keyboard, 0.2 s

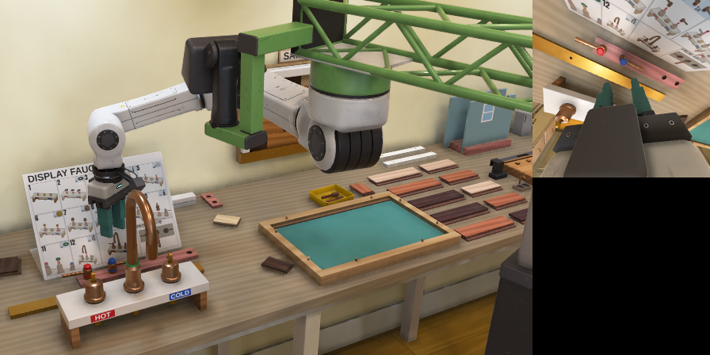R -322 740 1340, 0 100 0, 42 0 91, 35. Base. Camera 1670, 1 41 91, 100 -3 0

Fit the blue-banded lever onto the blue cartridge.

> a11 f21 w9 q8
